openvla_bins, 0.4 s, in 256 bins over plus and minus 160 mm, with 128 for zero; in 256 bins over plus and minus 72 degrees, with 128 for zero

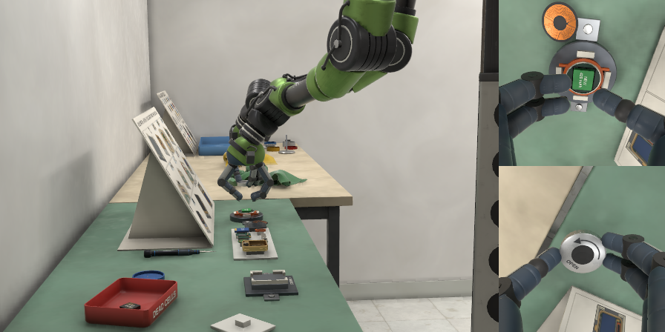R -10 38 1745, 3 99 14, 64 9 -76, 39, tips 0 -29 145, 12 27 146, -12 27 146. L -6 82 1541, 2 99 15, -100 2 -6, 19, tips 0 18 130, 12 -18 131, -12 -18 131. Base. Camera 356, -2 -99 -15

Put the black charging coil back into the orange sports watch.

128 128 128 128 128 128 48 128 128 128 128 128 128 128 128 128 130 130 118 128 128 128 69 128 134 128 128 121 128 128 121 128 128 128 128
